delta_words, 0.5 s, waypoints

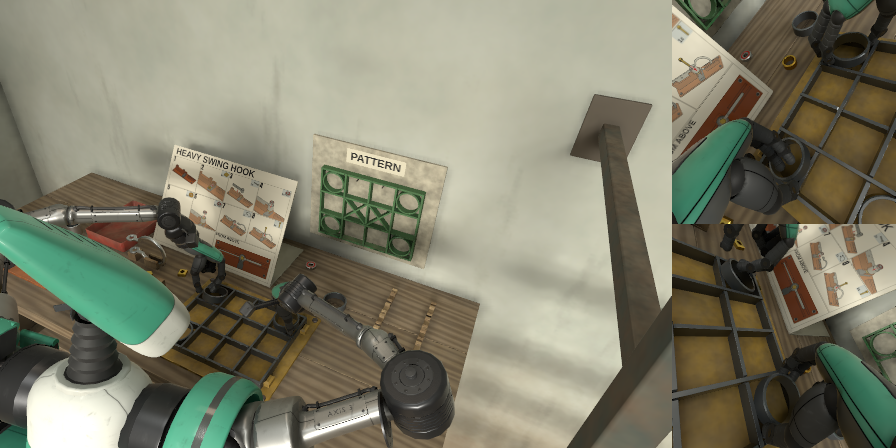R -74 810 744, 8 99 8, -35 -5 94, 56, tips 14 10 124, 24 80 125, 6 82 125, -10 43 56, -22 42 51. L -282 790 820, -15 94 -29, -79 -29 -54, 18, tips 15 -30 125, 24 -63 125, 6 -63 125, -10 -40 66, -21 -39 60. Base. Camera 851, 4 57 82, 100 -6 0

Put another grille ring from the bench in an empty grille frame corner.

R down 2 tipaway 0 close 15t503529495i499485498m500485497r500500500l501499501 L left 2 down 13 near 3t500500500i500500500m500500500r500500500l500500500
